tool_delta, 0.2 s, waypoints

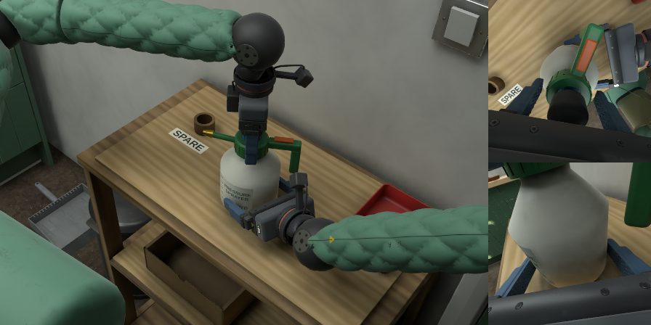R 46 802 738, -48 31 82, 86 0 51, 107. L 34 681 756, 0 100 0, -3 0 -100, 80. Camera 847, 2 70 72, 100 -3 0

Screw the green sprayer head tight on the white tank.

R500500500500500500491 L500499495500500497500
